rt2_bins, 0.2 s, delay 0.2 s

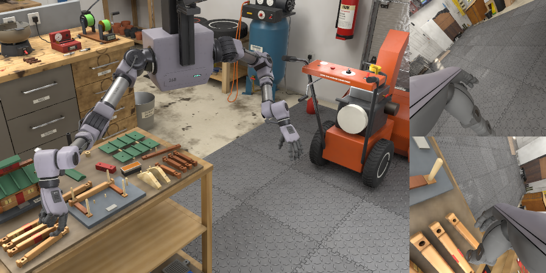R 553 -700 823, -3 -52 -85, 82 47 -32, 51, tips 15 14 124, 23 80 125, 5 80 125, -11 41 66, -27 38 59. L 303 443 669, 0 0 -100, -100 0 0, 96, tips 15 12 123, 26 -105 124, 5 -106 125, -16 -106 122, -40 -102 103. Base. Camera 1726 -663 1755, -79 36 -49, 42 91 -1

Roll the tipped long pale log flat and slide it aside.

0 132 125 122 132 115 131 182 128 129 128 128 128 128 128 128 128 128 128 128 128 128 128 128 128 128 128 128 128 0 128 128 128 128 128 128 128 128 128 128 128 128 128 128 128 128 128 128
